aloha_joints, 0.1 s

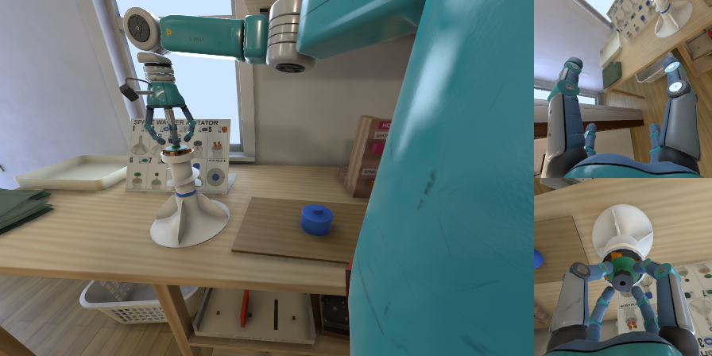R joints 73 50 -59 66 -97 95 -124, 574 -325 260, 0 0 -100, 89 -45 0, 41, tips 0 -27 123, 27 0 123, 0 27 123, -27 0 123. L joints 0 100 22 142 -93 38 -69, 382 254 457, 70 -53 -48, -66 -74 -15, 126, tips 0 73 123, 73 0 123, 0 -73 123, -73 0 123. Torso joints 541. Base. Head -57 26. Camera 127 -77 367, 50 -75 -43, -83 -55 0
[-0.006, 1.754, 0.391, 2.487, -1.627, 0.657, -1.206, 1.00, 0.000, 0.073, 0.123, 0.073, 0.000, 0.123, 0.000, -0.073, 0.123, -0.073, 0.000, 0.123, 1.278, 0.876, -1.030, 1.152, -1.688, 1.653, -2.168, 0.33, 0.000, -0.027, 0.123, 0.027, 0.000, 0.123, 0.000, 0.027, 0.123, -0.027, 0.000, 0.123, 0.541, 0.000, 0.000, 0.000, -0.987, 0.449]

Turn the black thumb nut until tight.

[-0.006, 1.754, 0.392, 2.486, -1.625, 0.659, -1.206, 1.00, 0.000, 0.073, 0.123, 0.073, 0.000, 0.123, 0.000, -0.073, 0.123, -0.073, 0.000, 0.123, 1.284, 0.880, -1.043, 1.150, -1.677, 1.645, -2.557, 0.24, 0.000, -0.019, 0.123, 0.020, 0.000, 0.123, 0.000, 0.019, 0.123, -0.020, 0.000, 0.123, 0.541, 0.000, 0.000, 0.000, -0.987, 0.449]
